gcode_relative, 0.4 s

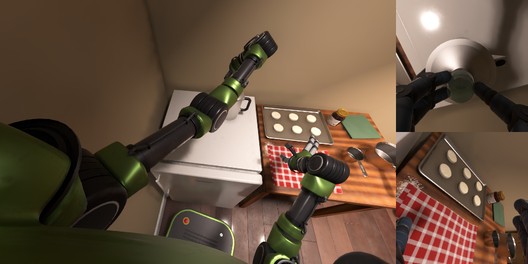R 542 -292 968, 84 -19 -51, 36 -52 78, 126, tips 0 -75 146, 12 74 147, -12 74 147. L 746 47 1050, 0 0 -100, 19 98 0, 27, tips 0 22 145, 12 -22 147, -12 -22 146. Base. Camera 102 21 1577, 52 18 -83, 32 -95 0

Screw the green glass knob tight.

T2 G91 G1 X0.3 Y-0.6 Z-5.6 A-0.1 B-0.2 C-23.4 S10.4
T2 M100 (thumb) 0.0 -6.2 -2.5
T2 M100 (index) 0.0 5.0 -2.0
T2 M100 (middle) 0.0 6.1 -1.7
